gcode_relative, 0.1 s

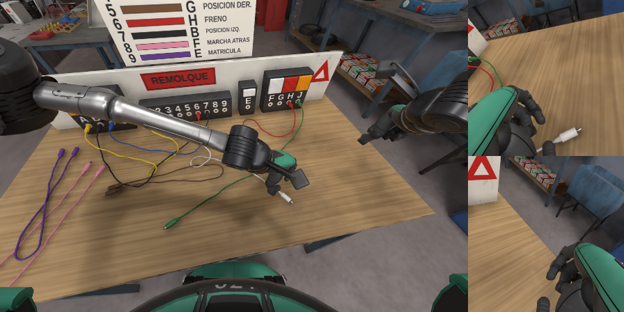R 438 -345 138, 20 16 -96, 64 -77 0, 13, tips 17 27 106, 18 67 108, 6 43 74, -10 40 66, -22 39 60. L 340 -129 50, -19 -17 -97, -70 72 1, 13, tips 17 -27 106, 17 -67 107, 6 -44 74, -10 -41 66, -22 -39 60. Base. Head 0 46. Camera 127 -1 453, 61 0 -79, 0 -100 0

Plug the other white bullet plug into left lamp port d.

T1 G91 G1 X0.0 Y0.0 Z0.0 A0.0 B0.0 C0.0 S13.1
T2 G91 G1 X-0.5 Y-2.3 Z-2.7 A0.0 B0.0 C0.0 S12.7
